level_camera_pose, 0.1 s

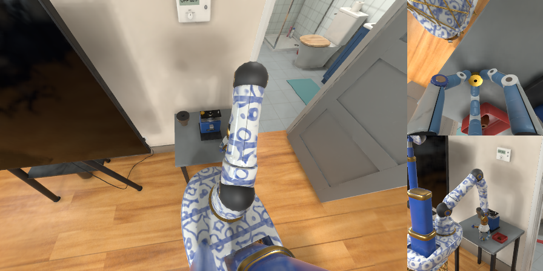R 161 801 424, 0 100 -1, -30 1 95, 21, tips 0 -17 146, 16 9 146, -17 10 146. Base. Camera 1476, 0 83 56, 100 0 0
R540700356500600499470501595021t500500500i500500500m500500500 B500500500

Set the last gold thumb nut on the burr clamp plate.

R540694357500600499460500592006t500510496i488493494m511494495
